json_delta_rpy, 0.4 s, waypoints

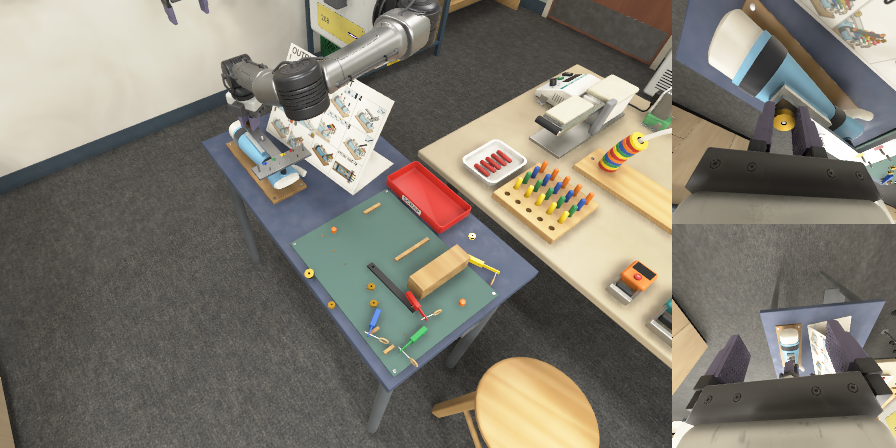R 380 -360 340, 0 0 -100, -100 -1 0, 94. L 403 -44 140, -1 -2 -100, -44 90 -1, 24. Base. Camera 817 871 927, -38 -46 -80, -77 64 -1

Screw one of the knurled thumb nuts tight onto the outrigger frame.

{"right": {"position": {"x": 0.1, "y": 0.3, "z": -0.1}}, "left": {"position": {"x": 0.1, "y": 0.7, "z": 0.8}, "rotation": {"roll": 0.1, "pitch": -1.3, "yaw": -50.9}, "grip": 0.00}, "base": {"forward": -0.5, "left": 0.1, "turn_left": 0.0}}
